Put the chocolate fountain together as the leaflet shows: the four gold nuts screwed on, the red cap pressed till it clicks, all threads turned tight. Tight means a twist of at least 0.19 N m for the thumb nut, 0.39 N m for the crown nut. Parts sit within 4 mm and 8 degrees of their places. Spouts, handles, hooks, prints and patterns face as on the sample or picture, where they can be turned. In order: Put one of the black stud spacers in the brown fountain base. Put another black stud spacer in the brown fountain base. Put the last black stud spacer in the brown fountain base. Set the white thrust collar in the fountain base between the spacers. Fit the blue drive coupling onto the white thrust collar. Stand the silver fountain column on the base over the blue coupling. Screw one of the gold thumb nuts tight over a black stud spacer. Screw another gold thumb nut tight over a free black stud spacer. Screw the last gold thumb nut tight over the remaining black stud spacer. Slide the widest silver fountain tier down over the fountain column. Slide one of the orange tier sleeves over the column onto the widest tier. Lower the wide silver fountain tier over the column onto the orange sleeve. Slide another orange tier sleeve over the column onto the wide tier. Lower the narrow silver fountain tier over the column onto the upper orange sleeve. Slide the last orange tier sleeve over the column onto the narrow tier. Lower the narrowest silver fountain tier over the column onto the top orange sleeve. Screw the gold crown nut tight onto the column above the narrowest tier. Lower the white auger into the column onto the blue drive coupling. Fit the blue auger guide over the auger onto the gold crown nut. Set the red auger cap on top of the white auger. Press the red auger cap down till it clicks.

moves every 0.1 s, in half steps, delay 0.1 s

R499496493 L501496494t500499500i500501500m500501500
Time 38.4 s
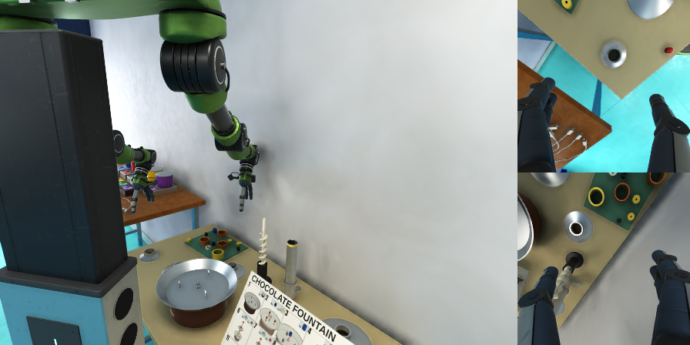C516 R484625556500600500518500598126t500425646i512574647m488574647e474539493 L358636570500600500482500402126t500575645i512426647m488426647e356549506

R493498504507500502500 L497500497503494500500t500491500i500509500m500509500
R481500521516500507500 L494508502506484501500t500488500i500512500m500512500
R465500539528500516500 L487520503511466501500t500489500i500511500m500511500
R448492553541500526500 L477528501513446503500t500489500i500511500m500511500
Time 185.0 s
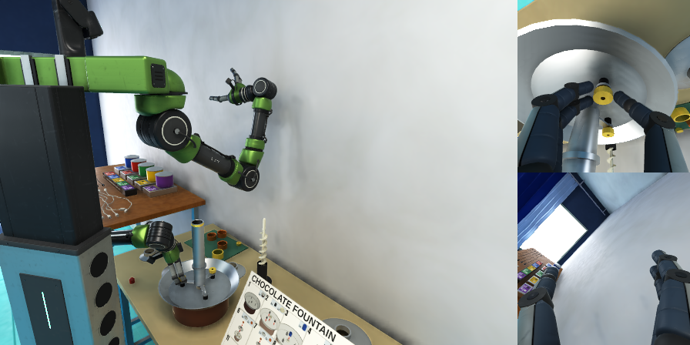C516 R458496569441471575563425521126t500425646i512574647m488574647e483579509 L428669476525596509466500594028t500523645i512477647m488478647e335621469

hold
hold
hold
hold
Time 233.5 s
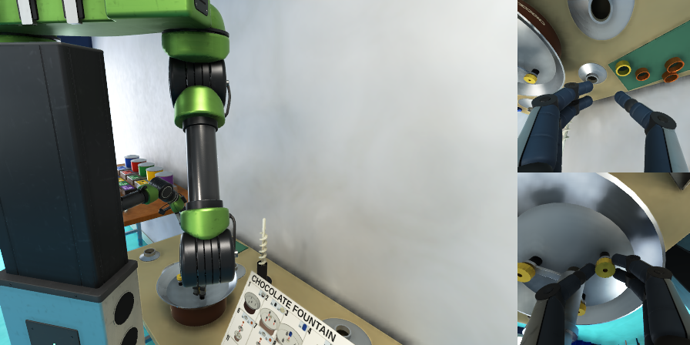C516 R451669460486599501490500401022t500480646i512519647m488519647e474577366 L424644534544589509485497599029t500524645i512477647m488477646e357590438

R499500498500508500500t500522489i500482493m500483493
R500500497500522500500t500533481i500474488m500474487
R500500497500542500500t500532481
R499498496500564500500i500475489m500474488
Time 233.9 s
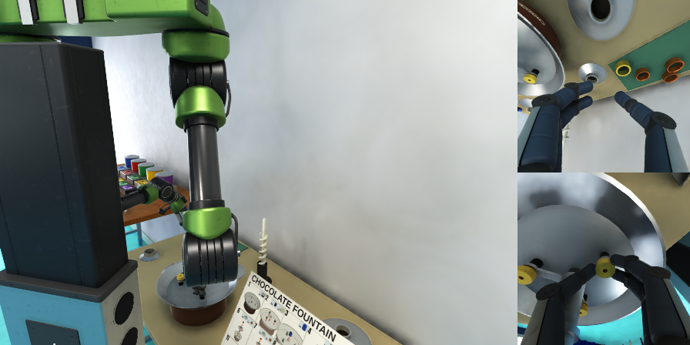C516 R451669460486599502487500401017t500482644i512517646m488517646e476577366 L424644534544589509485497599029t500524645i512477647m488477646e357590438

R499498496500584500500t500531482i500476489
R499498496503600500500
R499498498504612499500
R497498497503616497500
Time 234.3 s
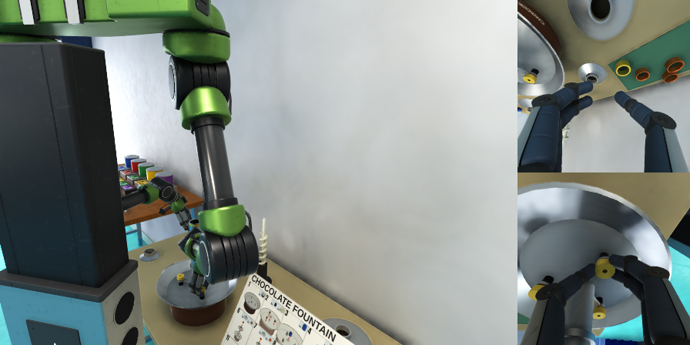C516 R451669460487599505450498414016t500483644i512515645m488516646e485578372 L424644534544590509485497599029t500524645i512477647m488477646e357590438

R499496498503610497500
R499496498502594499500
R499496498502564499500
hold
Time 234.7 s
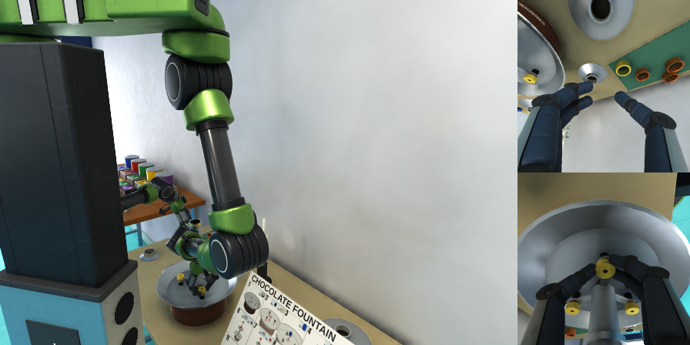C516 R451669460492599512414499449016t500483644i512515645m488517646e488581381 L424644534544590509485497599029t500524645i512477647m488477646e357590438

hold
Ri500478490m500472486
hold
hold
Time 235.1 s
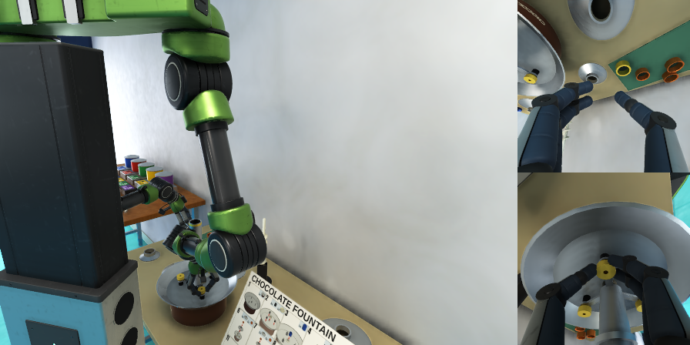C516 R451669459495599513405500468016t500484644i512514645m488518647e487582383 L424644534544589509485497599029t500524645i512477647m488477646e357590438

R495498504500528500500
R495498504500548500500
R495498504500548500500
Rt500529484i500481491m500469485
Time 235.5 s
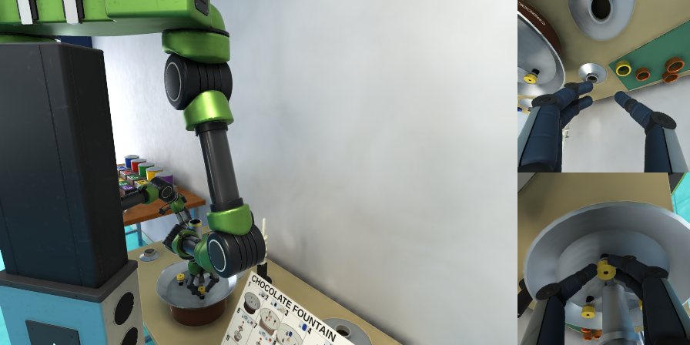C516 R451669459496599514404500474015t500484643i512514645m488519647e486583385 L424644534544589509485497599029t500524645i512477647m488477646e357590438

hold
hold
hold
hold
